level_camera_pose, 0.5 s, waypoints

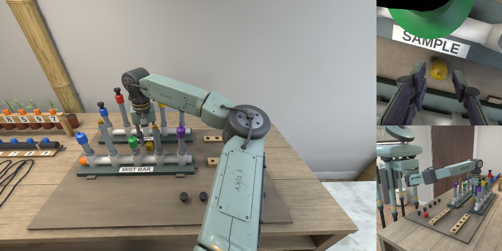R -165 417 494, 0 100 0, 96 0 28, 40. Base. Head 0 35. Camera 486, 0 58 82, 100 0 0
R459604373500600500596500528040 B500500500 E500500

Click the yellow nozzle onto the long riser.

R459612373501600500596499527040 E501499
